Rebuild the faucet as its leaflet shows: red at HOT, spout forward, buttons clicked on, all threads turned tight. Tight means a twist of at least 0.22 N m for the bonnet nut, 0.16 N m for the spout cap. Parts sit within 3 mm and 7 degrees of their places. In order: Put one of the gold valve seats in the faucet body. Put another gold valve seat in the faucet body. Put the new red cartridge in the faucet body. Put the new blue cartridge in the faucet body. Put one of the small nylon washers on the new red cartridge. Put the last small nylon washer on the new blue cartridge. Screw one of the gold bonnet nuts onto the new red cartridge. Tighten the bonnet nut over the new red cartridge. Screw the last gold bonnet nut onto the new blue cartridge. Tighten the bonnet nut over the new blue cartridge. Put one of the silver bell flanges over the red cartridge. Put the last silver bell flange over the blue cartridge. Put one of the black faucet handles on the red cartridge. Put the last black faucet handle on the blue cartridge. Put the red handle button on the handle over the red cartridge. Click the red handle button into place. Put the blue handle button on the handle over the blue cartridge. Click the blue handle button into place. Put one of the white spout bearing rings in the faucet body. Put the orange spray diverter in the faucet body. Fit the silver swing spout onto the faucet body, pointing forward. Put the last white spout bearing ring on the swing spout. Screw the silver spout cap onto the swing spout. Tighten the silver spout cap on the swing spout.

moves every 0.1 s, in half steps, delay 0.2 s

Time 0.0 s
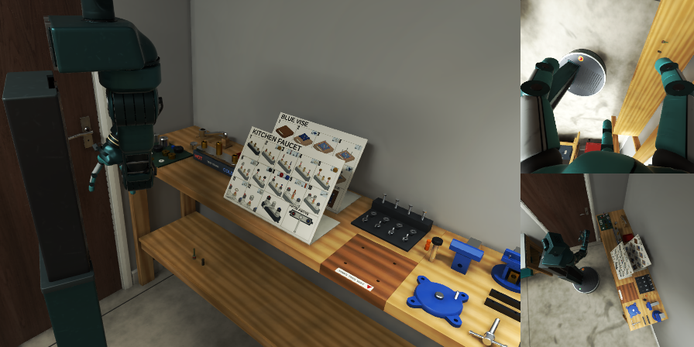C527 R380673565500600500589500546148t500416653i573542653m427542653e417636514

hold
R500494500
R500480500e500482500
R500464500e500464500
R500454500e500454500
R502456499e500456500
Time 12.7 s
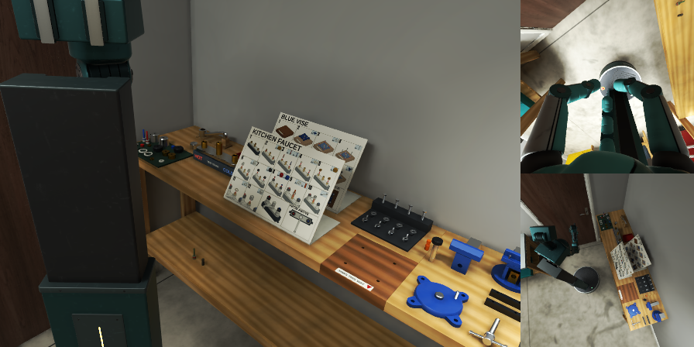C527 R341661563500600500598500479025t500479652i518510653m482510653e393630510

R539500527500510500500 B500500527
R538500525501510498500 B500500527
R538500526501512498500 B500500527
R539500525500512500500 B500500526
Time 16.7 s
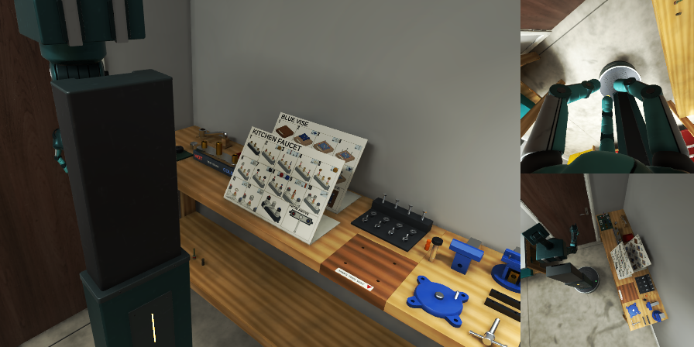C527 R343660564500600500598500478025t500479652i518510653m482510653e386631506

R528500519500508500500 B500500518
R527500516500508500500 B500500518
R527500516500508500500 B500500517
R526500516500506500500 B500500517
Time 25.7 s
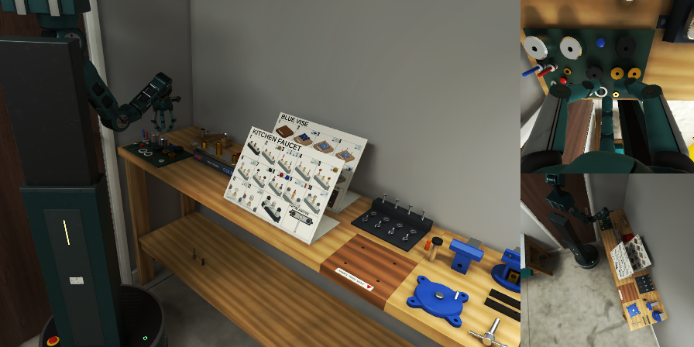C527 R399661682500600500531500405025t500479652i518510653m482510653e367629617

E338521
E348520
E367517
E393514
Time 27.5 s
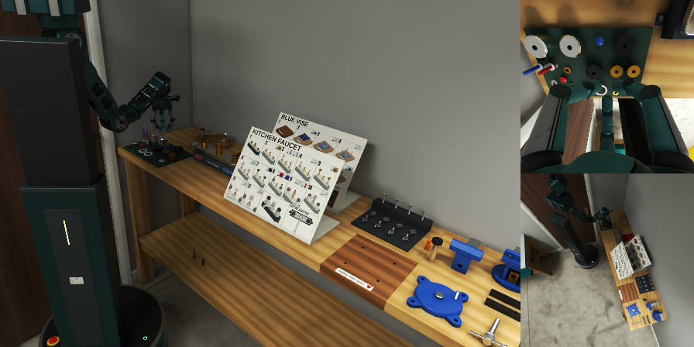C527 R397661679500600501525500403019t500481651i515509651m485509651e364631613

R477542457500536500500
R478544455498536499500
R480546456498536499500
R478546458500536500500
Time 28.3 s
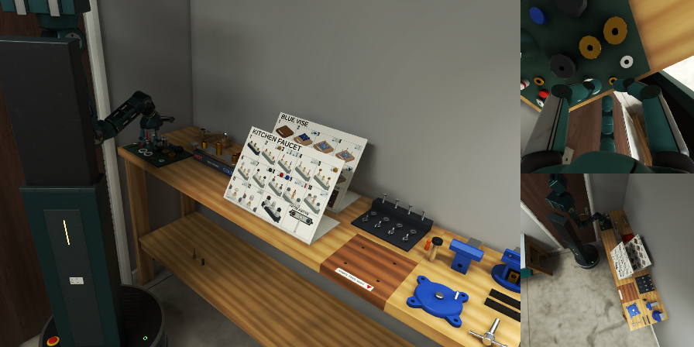C527 R389678662500600500473500404022t500481652i516509652m484509652e347638591

R498518496
hold
hold
hold
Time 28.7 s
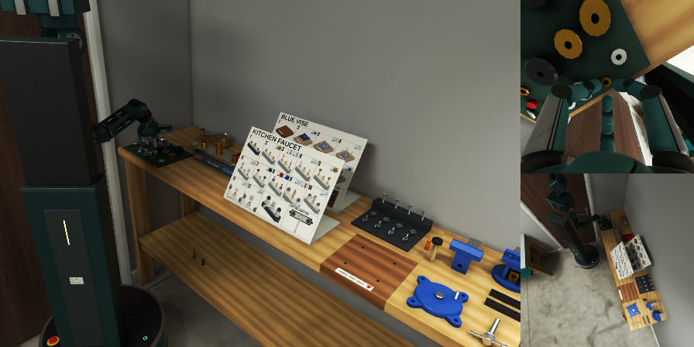C527 R387684659500600500467500405022t500480652i516510652m484510652e345638589

hold
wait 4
R502506501500502500500
R503510502500504500500
R505512503500504500500
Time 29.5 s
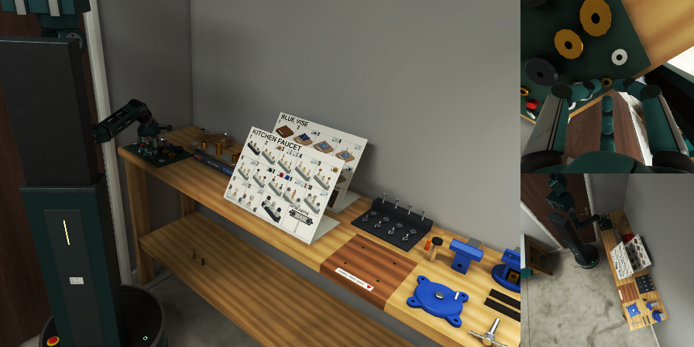C527 R387684659500600500467500405022t500480652i516510652m484510652e345638589

R505512503
R503508502500502500500
R502504501
R500506500
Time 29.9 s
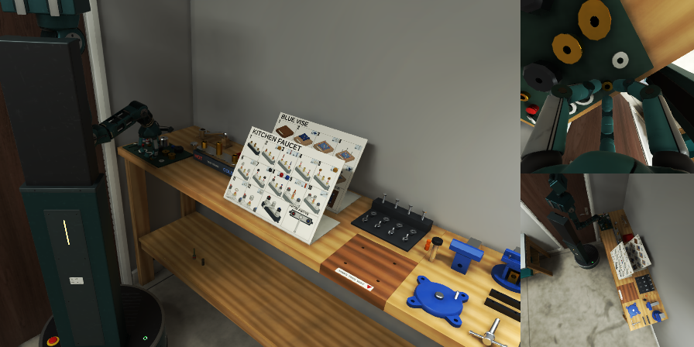C527 R388686660500600500465500406022t500480652i516510652m484510652e346638589

R498510499
R498512499
R500512500
hold
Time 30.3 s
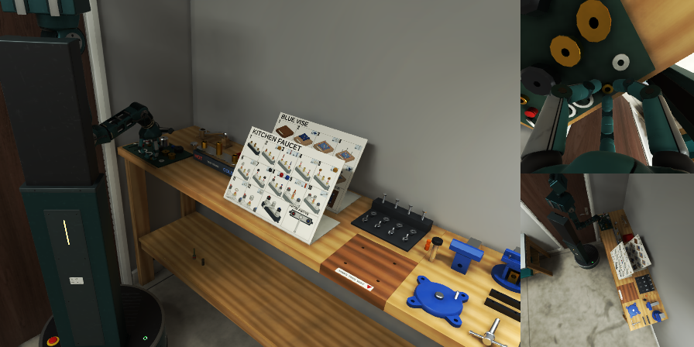C527 R388688660500600500465500406022t500480652i516510652m484510652e346638589

hold
hold
Rt500502500i498499500m502499500
Rt500504500i496498500m504498500
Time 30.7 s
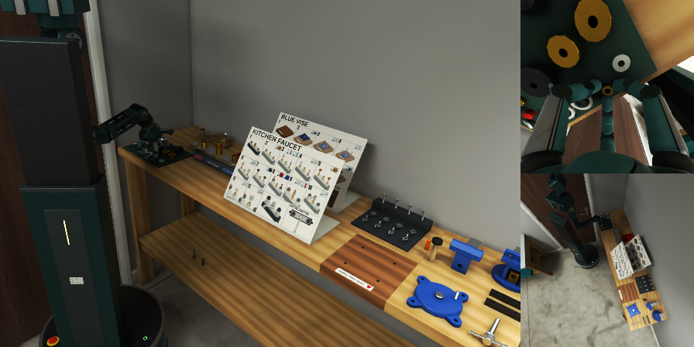C527 R388689660500600500465500406021t500481652i516509652m484509652e346638589

Rt500504500
Rt500504500i496498500m504498500
Rt500501500i499500500m501500500
Rt500505497i493496496m508496496
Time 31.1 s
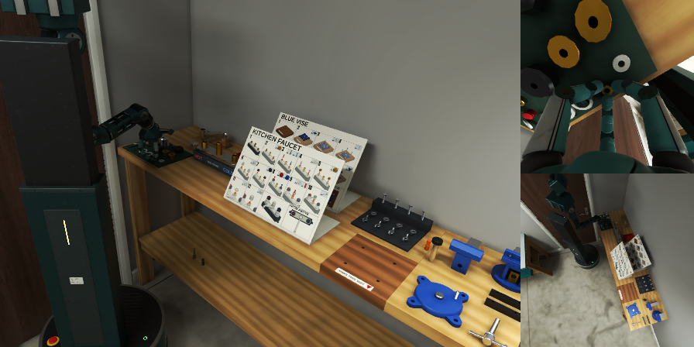C527 R388688660500600500465500406015t500484653i514508653m486508653e346638589

Rt500511494i485492491m515491491
Rt500515492i480489487m520489487
hold
Rt500511495i485492492m517490490
Rt500507496i488493493m513493492
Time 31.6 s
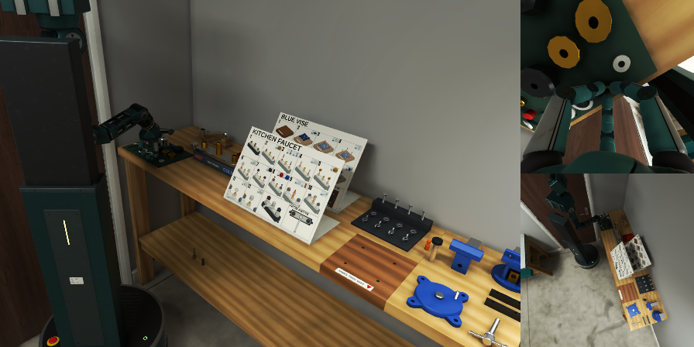C527 R389688660500600501465501406005t500490649i509505650m490506650e346638589

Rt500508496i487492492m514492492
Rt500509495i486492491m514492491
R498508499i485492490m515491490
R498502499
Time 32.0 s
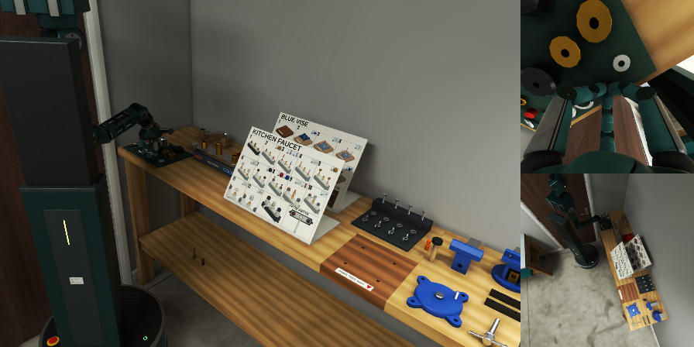C527 R389688660500600501465501406005t500490650i509505650m490506650e346638589

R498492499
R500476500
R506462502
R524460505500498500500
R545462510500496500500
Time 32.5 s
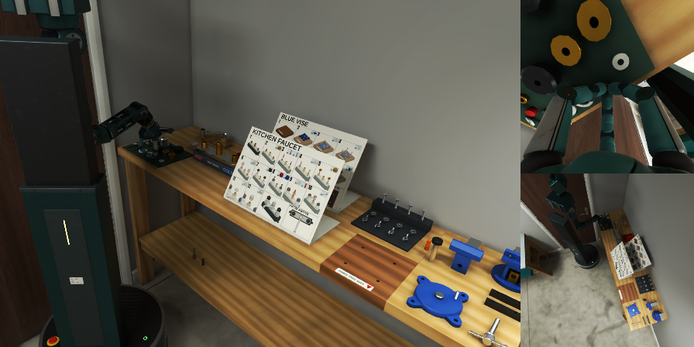C527 R389685660500600500465500406005t500489650i509505650m491505650e346638590

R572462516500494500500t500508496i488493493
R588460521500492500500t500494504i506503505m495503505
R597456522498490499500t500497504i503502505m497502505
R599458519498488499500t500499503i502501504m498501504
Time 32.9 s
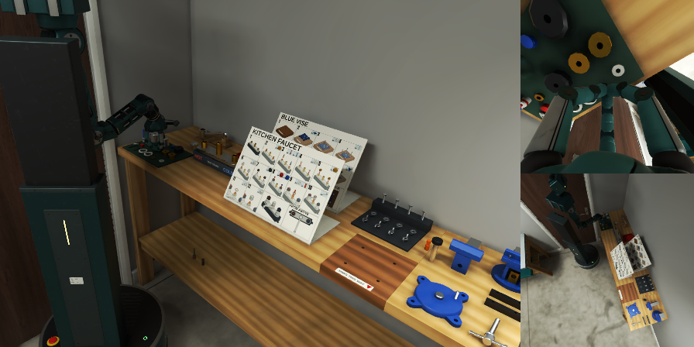C527 R400676663500600500468500405000t500492649i506503648m494504648e355637599

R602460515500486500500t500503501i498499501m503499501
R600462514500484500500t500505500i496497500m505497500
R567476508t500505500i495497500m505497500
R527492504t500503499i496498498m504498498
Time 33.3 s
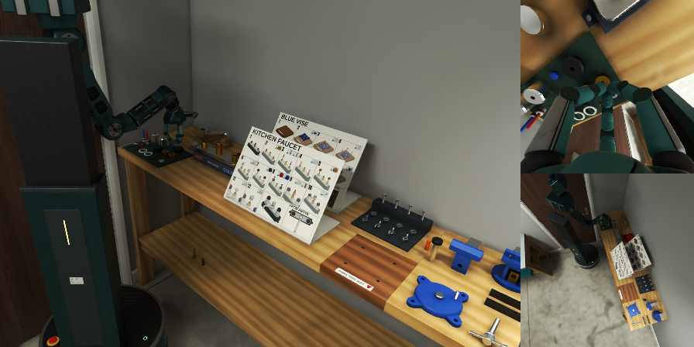C527 R421668667500600500477500403002t500491652i508505653m492505653e372630610

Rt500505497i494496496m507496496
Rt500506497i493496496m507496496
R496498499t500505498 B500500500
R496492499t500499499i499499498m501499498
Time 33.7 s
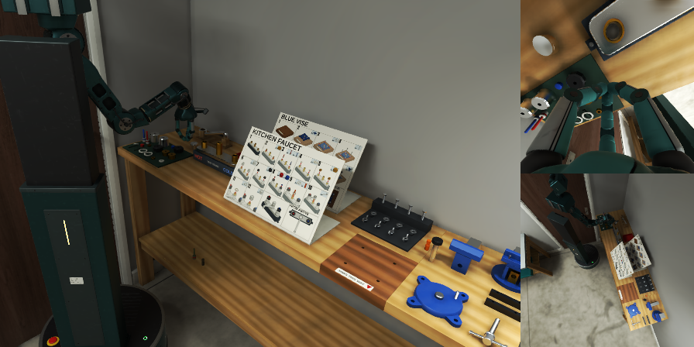C527 R427666667500600500480500402000t500492653i507504653m493504653e374629611

R487490498t500491500i507504499m493504499
R466500496500502500500t500486499i512507499m488507499
R442516496500504500500t500487500i512507500m488507500
R419530494500504500500
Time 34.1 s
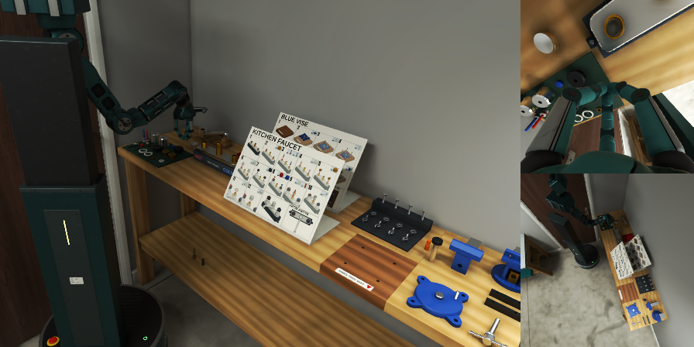C527 R425664667500600500480500402006t500488652i509505652m491505652e372630610

R406538490500504500500
R403544488
R406548488500502500500
R414548486
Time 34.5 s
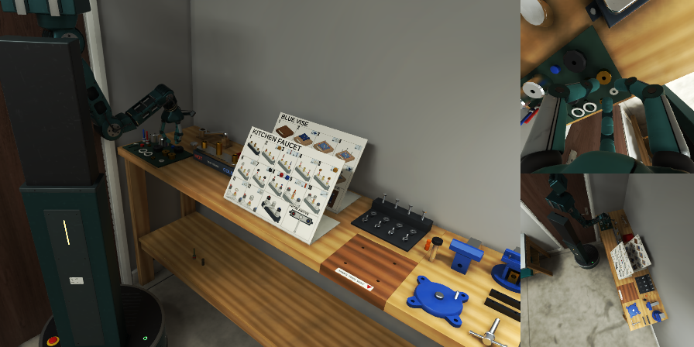C527 R408671665500600500477500403029t500477652i519511652m481511652e358636602

R428544488
R451534493
R472526495
R490518498
